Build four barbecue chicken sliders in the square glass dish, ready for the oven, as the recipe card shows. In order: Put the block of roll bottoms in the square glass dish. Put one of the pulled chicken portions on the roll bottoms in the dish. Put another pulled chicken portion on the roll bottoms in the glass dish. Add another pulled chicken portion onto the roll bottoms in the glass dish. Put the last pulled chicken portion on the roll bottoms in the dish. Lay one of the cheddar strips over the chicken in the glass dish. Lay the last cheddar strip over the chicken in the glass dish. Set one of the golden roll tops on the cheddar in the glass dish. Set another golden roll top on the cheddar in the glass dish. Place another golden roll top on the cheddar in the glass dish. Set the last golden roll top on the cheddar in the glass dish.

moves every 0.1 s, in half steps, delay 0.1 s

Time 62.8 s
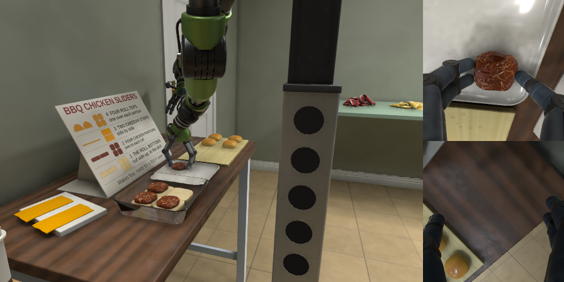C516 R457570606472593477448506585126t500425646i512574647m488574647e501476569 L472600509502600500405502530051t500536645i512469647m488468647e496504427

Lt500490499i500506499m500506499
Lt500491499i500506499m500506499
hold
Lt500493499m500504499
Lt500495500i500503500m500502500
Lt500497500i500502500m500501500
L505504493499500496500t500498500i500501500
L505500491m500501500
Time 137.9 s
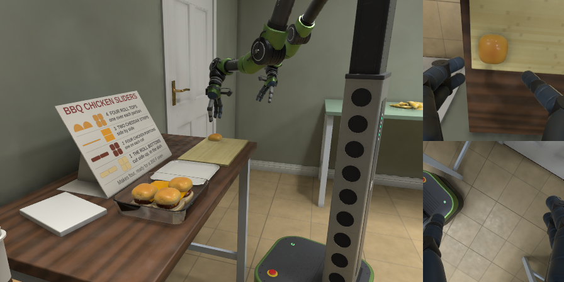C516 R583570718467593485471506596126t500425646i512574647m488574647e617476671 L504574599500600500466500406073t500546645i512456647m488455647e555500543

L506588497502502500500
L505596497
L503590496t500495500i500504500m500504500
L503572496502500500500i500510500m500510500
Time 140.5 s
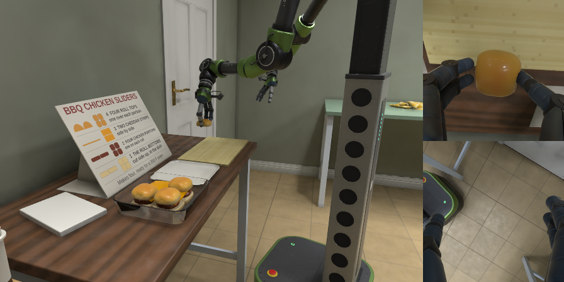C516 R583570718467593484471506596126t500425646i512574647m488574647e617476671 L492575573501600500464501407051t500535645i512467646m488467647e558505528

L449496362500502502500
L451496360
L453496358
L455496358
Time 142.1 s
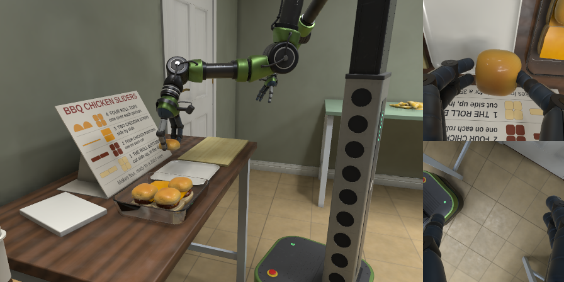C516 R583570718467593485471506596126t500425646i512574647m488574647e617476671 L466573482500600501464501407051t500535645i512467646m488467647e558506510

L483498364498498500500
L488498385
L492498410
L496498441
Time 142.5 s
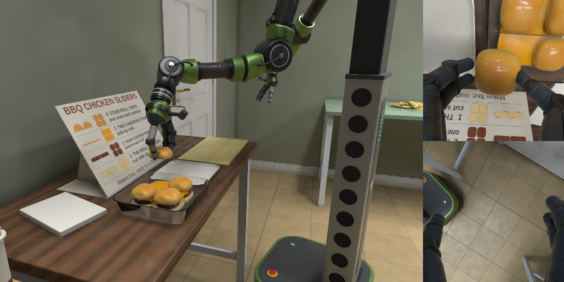C516 R583570718467593485471506596126t500425646i512574647m488574647e617476671 L463573461501600501464501407051t500535645i512467646m488467647e550504504

L496498467
L500498486
hold
hold
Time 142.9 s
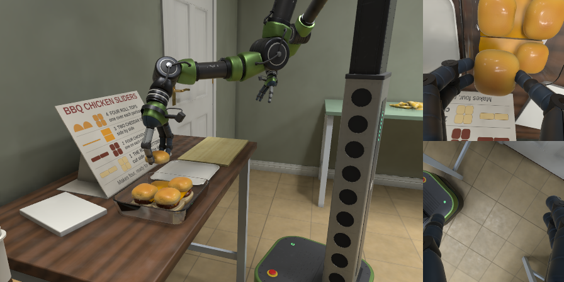C516 R583570718467593485471506596126t500425646i512574647m488574647e617476671 L463572453501600500465500407051t500535645i512467646m488467647e548503502

hold
L502514500
L502532500500500502500
L502558500
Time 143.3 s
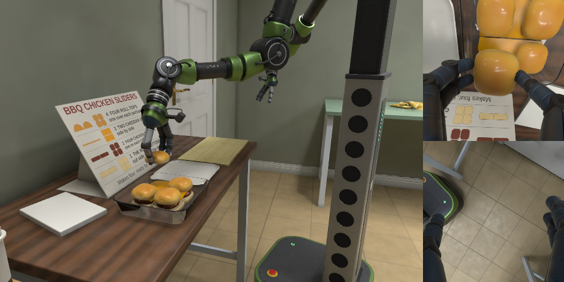C516 R583570718467593485471506596126t500425646i512574647m488574647e617476671 L463573453500600500465500406051t500535645i512467646m488467647e548503502

L502574500
L502576500
L502566500
L502552500
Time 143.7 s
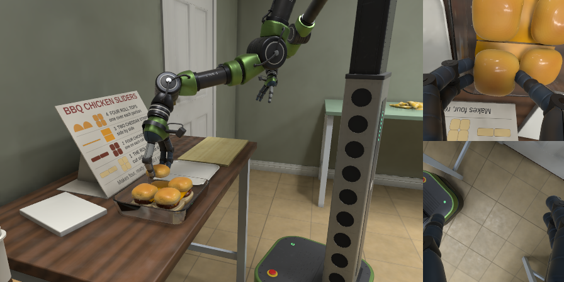C516 R583570718467593485471506596126t500425646i512574647m488574647e617476671 L463584453500600500465500406051t500535645i512467646m488467647e545502501

L502540500
L502524500t500501500i500499500m500499500
L504512503t500504500i500495500m500495500
L503504505t500506500i500492500m500493499
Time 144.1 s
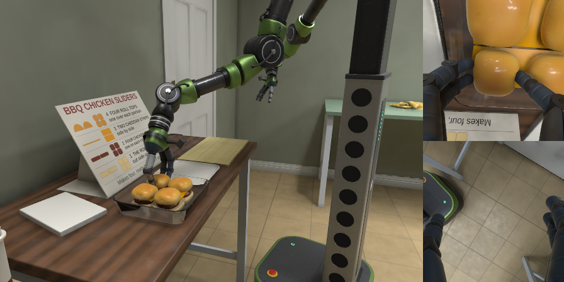C516 R583570718467593485471506596126t500425646i512574647m488574647e617476671 L463591454500600500465500406052t500536645i512467646m488466647e543501500

L505500505t500506500
Lm500496500
hold
L502500500
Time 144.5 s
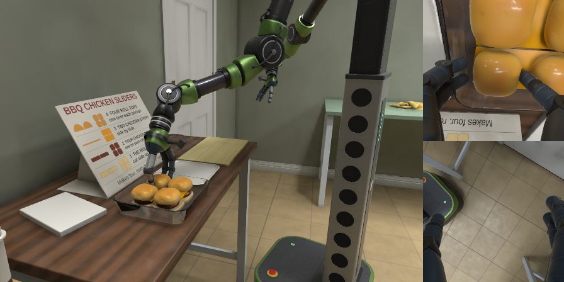C516 R583570718467593485471506596126t500425646i512574647m488574647e617476671 L463591454500600500465500406065t500542645i512460646m488460646e543502500

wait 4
L502500500
hold
hold
L502486500
L502468500m500498500
L502444500
L502426498m500499500
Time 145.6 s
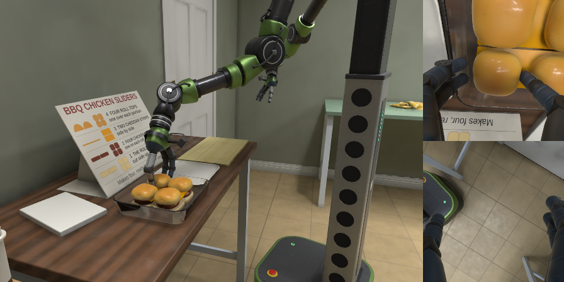C516 R583570718467593485471506596126t500425646i512574647m488574647e617476671 L463590455500600500465500406066t500542645i512459646m488459647e544502501

L509406495m500501500
L519392493m500501500
L534384487
L549386481t500504500i500496500m500496500
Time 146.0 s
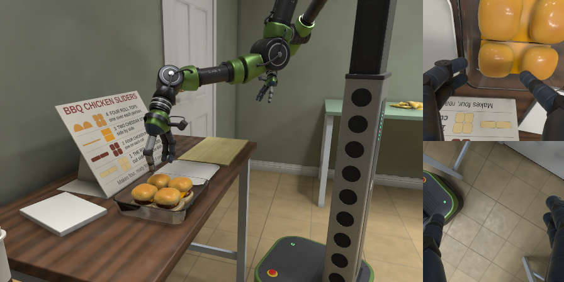C516 R583570718467593485471506596126t500425646i512574647m488574647e617476671 L464576454499600500465499406066t500542645i512459646m488459647e549504503

L560398478t500512500i500487500m500487500
L562412476t500516500i500483500m500483500
L553434479
L539452483
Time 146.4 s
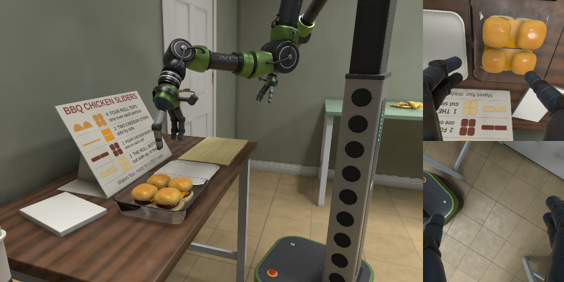C516 R583570718467593485471506596126t500425646i512574647m488574647e617476671 L472559451499600500465499406087t500553645i512449647m488448647e557506505

L524472489
hold
hold
hold
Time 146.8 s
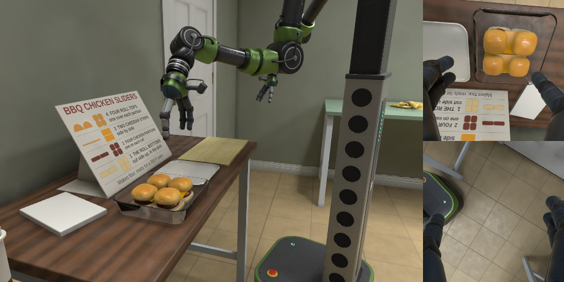C516 R583570718467593485471506596126t500425646i512574647m488574647e617476671 L477553450500600500465500407100t500559645i512442646m488442647e560506505

hold
hold
hold
hold
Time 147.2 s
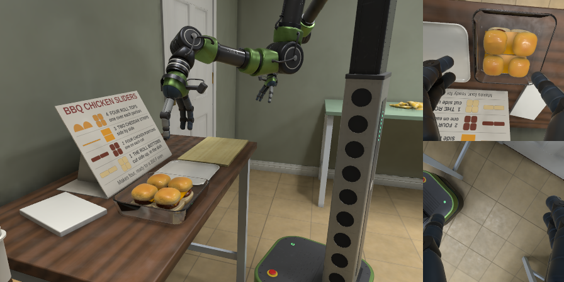C516 R583570718467593485471506596126t500425646i512574647m488574647e617476671 L477553450500600500465500406100t500559645i512442646m488442647e560506505

hold
hold
hold
hold
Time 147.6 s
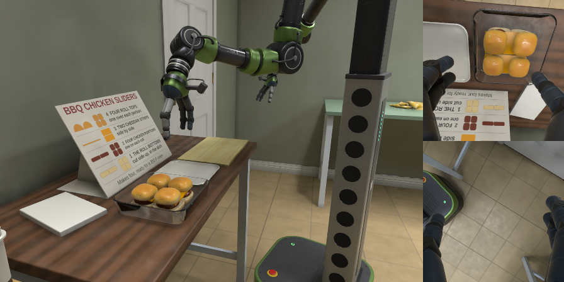C516 R583570718467593485471506596126t500425646i512574647m488574647e617476671 L477553449500600500465500406100t500559645i512442646m488442647e560506505

done
